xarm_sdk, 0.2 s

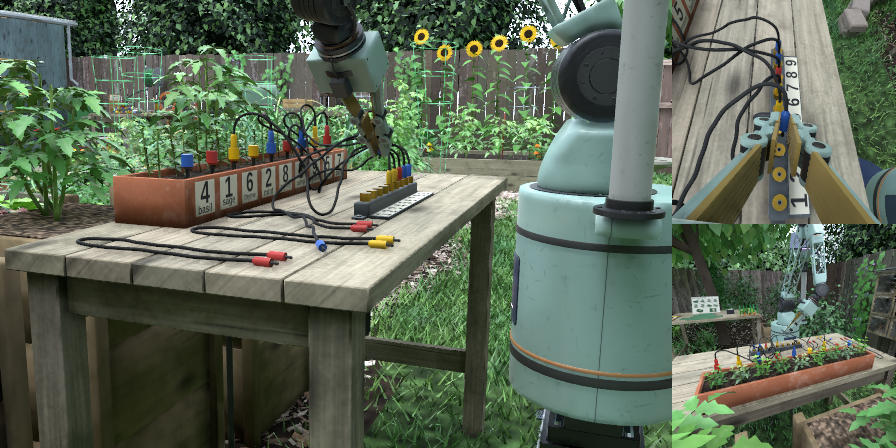R 441 -143 137, -10 -65 -76, -99 13 1, 11. Camera 20 1204 228, 35 -92 -18, -93 -36 1
arm.set_servo_cartesian([440.8, -143.2, 136.5, 179.0, -40.8, -96.9])
arm.set_gripper_position(54)

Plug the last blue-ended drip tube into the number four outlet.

arm.set_servo_cartesian([443.2, -157.0, 108.6, 179.6, -44.0, -101.7])
arm.set_gripper_position(0)
